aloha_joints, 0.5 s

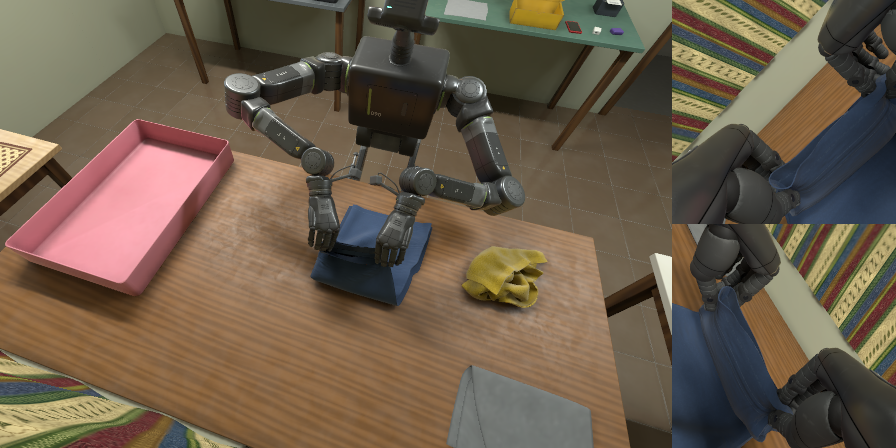R joints 110 34 -103 103 49 -49 55, 609 -52 119, 31 0 -95, 81 53 26, 0, tips 17 38 124, 22 52 126, 3 47 125, -12 47 122, -28 49 109. L joints 73 32 -57 109 29 -80 48, 605 99 118, 31 0 -95, -93 20 -30, 0, tips 16 -35 124, 22 -51 126, 3 -49 126, -13 -47 122, -27 -48 109. Torso joints 186. Base. Camera 1038 92 870, -55 -15 -82, -30 95 2
[1.269, 0.561, -0.992, 1.894, 0.500, -1.399, 0.832, 0.00, 0.016, -0.035, 0.124, 0.022, -0.051, 0.126, 0.003, -0.049, 0.126, -0.013, -0.047, 0.122, -0.027, -0.048, 0.109, 1.917, 0.586, -1.804, 1.791, 0.856, -0.848, 0.955, 0.00, 0.017, 0.038, 0.124, 0.022, 0.052, 0.126, 0.003, 0.047, 0.125, -0.012, 0.047, 0.122, -0.028, 0.049, 0.109, 0.186, 0.000, 0.000, 0.000]

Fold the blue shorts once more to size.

[1.268, 0.555, -0.994, 1.871, 0.502, -1.386, 0.823, 0.00, 0.022, -0.079, 0.099, 0.017, -0.023, 0.111, 0.005, -0.035, 0.118, -0.013, -0.047, 0.122, -0.027, -0.048, 0.109, 1.910, 0.579, -1.808, 1.768, 0.865, -0.835, 0.942, 0.00, 0.022, 0.079, 0.099, 0.018, 0.024, 0.111, 0.006, 0.035, 0.118, -0.012, 0.047, 0.122, -0.028, 0.049, 0.109, 0.186, -0.125, 0.002, 0.001]
